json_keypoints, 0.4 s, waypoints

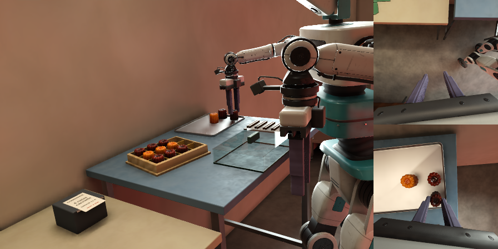R 312 -590 50, 0 0 -100, -80 -60 0, 37. L 363 490 169, 0 0 -100, -51 -86 0, 50. Base. Camera 598 1148 508, -2 -96 -28, -99 5 -10
{"right": {"points": [312.4, -590.0, 170.4, 335.1, -573.0, 50.4, 289.8, -607.0, 50.4]}, "left": {"points": [362.9, 489.9, 288.8, 344.9, 460.3, 168.7, 380.9, 520.3, 168.9]}, "base": [0.0, 0.0, 0.000]}

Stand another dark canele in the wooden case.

{"right": {"points": [314.9, -586.9, 215.9, 337.3, -570.4, 95.9, 292.4, -603.5, 96.0]}, "left": {"points": [362.6, 490.1, 288.9, 344.7, 460.6, 168.8, 380.7, 520.6, 169.0]}}
